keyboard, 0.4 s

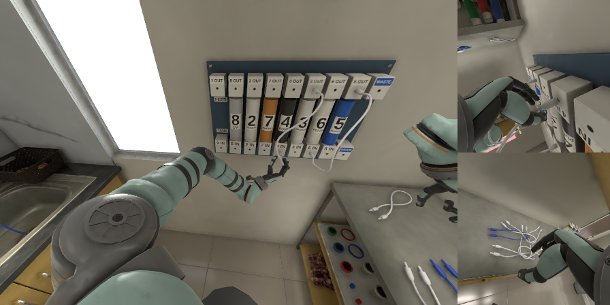R 497 343 207, 3 100 2, 67 0 -74, 27, tips 13 12 104, 13 66 106, 6 37 62. L 215 433 512, 28 -79 55, -96 -26 11, 25, tips 13 -21 105, 18 -58 105, 4 -59 105. Base. Head 40 36. Camera 1508, -1 61 80, 100 2 0

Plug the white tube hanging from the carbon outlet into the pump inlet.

L> d2 r6 w4 x1 thumb 0 -2 0 middle 0 2 0
